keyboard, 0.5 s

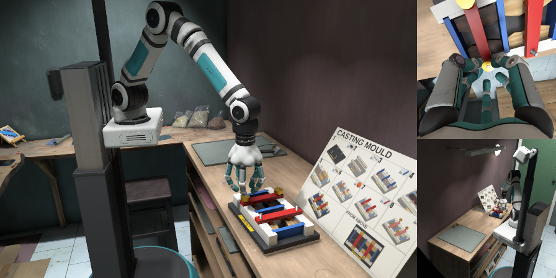R 101 468 874, 1 100 1, -78 1 -62, 38, tips 0 -27 146, 26 -8 147, 16 22 146, -16 22 147, -26 -8 147. Base. Camera 584, -1 33 94, 100 3 0

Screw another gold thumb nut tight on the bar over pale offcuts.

> d43 r19 w118 q22
